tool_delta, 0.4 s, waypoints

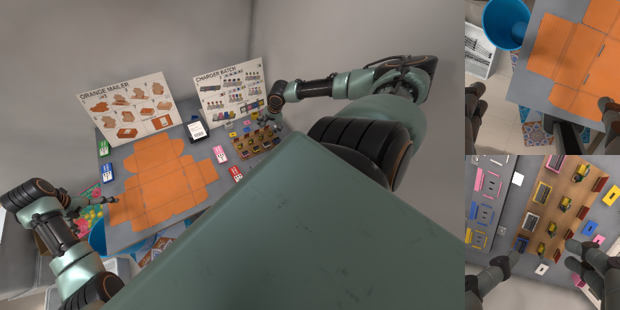R 176 645 533, 3 99 15, -80 -7 60, 52, tips 0 -35 146, 12 34 147, -12 34 147. L -514 654 123, 0 100 0, 72 0 69, 126, tips 0 75 145, 12 -74 147, -12 -74 147. Base. Camera 817, 0 87 50, 100 0 0

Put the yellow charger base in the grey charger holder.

R568509558507513554501t500500500i500500500m500500500 L494500503 B500500500
